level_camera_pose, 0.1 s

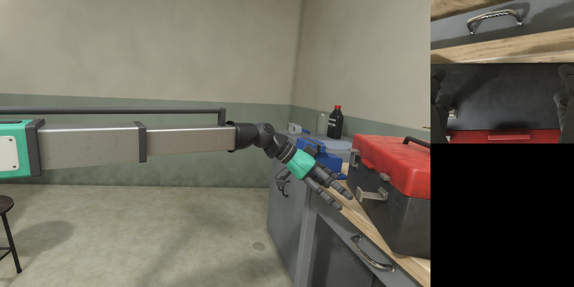R 338 256 640, 82 54 -20, 23 1 97, 126, tips 18 -74 147, 18 74 147, -18 74 146, -18 -74 147. Camera 308, 1 22 98, 100 -4 0
R585564410582554480523501597126t500500500i500500500m500500500r500500500

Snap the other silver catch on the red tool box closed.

R584565404582555483520501598126m500499500
